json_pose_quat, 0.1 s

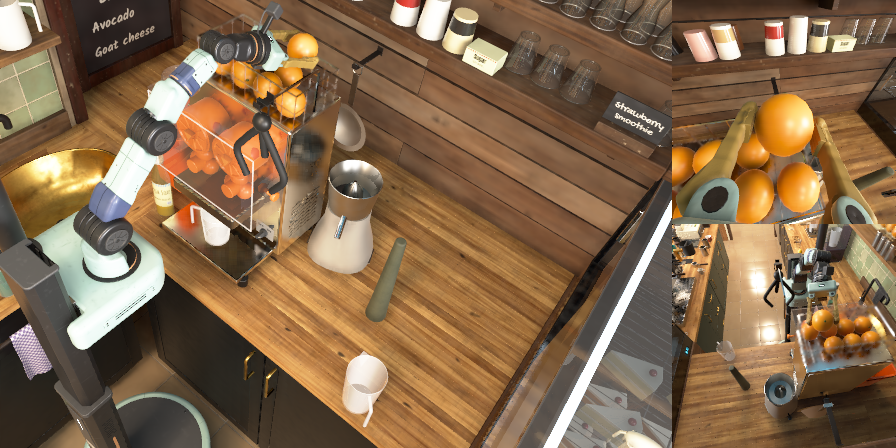R 576 -53 1555, 93 -18 -33, -27 -93 -25, 65. Camera -301 -710 2264, 57 32 -76, 61 -78 13
{"arm": {"position": [0.576, -0.053, 1.555], "rotation": [0.022, -0.793, 0.185, -0.580], "gripper": 0.065}}

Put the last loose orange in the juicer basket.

{"arm": {"position": [0.577, -0.053, 1.552], "rotation": [0.021, -0.797, 0.180, -0.576], "gripper": 0.060}}
